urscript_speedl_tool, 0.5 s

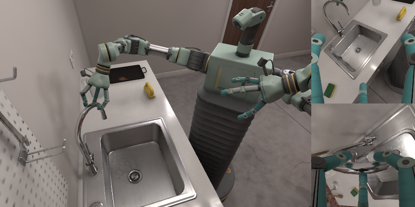R -278 551 607, -33 84 -44, 70 53 48, 47, tips 0 -33 146, 26 15 145, -27 16 145. L 281 418 504, -74 58 34, 28 -20 94, 142, tips 0 82 147, 71 -41 147, -71 -41 147. Camera 883, 0 67 74, 100 0 0

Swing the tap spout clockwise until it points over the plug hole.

speedl(in_tool([0.000, 0.000, 0.000, -0.01, 0.00, 0.00]), a=5) # right
rq_move(165) # right
set_thumb([0.000, 0.002, 0.002]) # right
set_index([0.000, 0.001, 0.002]) # right
set_middle([0.001, 0.000, 0.003]) # right
speedl(in_tool([0.000, 0.001, 0.000, 0.00, 0.00, 0.00]), a=5) # left
rq_move(0) # left
set_thumb([0.000, 0.000, 0.000]) # left
set_index([0.000, 0.000, 0.000]) # left
set_middle([0.000, 0.000, 0.000]) # left
